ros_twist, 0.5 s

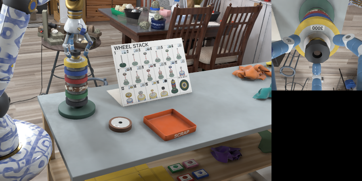R 274 383 284, -1 1 -100, -100 4 1, 64, tips 0 -40 146, 34 20 146, -35 20 146. Base. Camera 477 -881 732, 4 90 -44, 100 -2 6

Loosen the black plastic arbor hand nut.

twist: {linear: {x: 0.000, y: 0.000, z: 0.000}, angular: {x: -0.02, y: 0.01, z: -2.09}}
gripper: {position: 0.054}
thumb: {thumb_x: 0.000, thumb_y: 0.004, thumb_z: 0.003}
index: {index_x: 0.002, index_y: 0.001, index_z: 0.001}
middle: {middle_x: 0.001, middle_y: -0.001, middle_z: 0.002}
cmd_vel: {linear: {x: 0.000, y: 0.000}, angular: {z: 0.000}}
